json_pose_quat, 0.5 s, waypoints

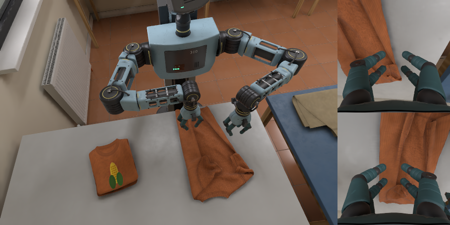R 379 -27 914, 9 0 -100, -17 99 -2, 30, tips 19 -23 131, 19 23 131, -19 23 131, -19 -23 131. L 445 170 914, 9 -4 -100, -3 100 -4, 33, tips 19 25 131, 19 -25 131, -19 -25 131, -19 25 131. Base. Camera 829 -141 1753, -53 2 -84, 14 99 -6
{"right": {"position": [0.379, -0.027, 0.914], "rotation": [0.044, -0.086, 0.995, -0.006], "gripper": 0.030, "thumb": [0.019, -0.023, 0.131], "index": [0.019, 0.023, 0.131], "middle": [-0.019, 0.023, 0.131], "ring": [-0.019, -0.023, 0.131]}, "left": {"position": [0.445, 0.170, 0.914], "rotation": [0.046, -0.018, 0.999, -0.020], "gripper": 0.033, "thumb": [0.019, 0.025, 0.131], "index": [0.019, -0.025, 0.131], "middle": [-0.019, -0.025, 0.131], "ring": [-0.019, 0.025, 0.131]}, "base": [0.000, 0.000, 0.000]}

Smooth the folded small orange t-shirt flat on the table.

{"right": {"position": [0.276, 0.058, 0.891], "rotation": [-0.002, -0.046, 0.999, -0.001]}, "left": {"position": [0.570, 0.158, 0.891], "rotation": [0.052, -0.032, 0.998, 0.002]}}
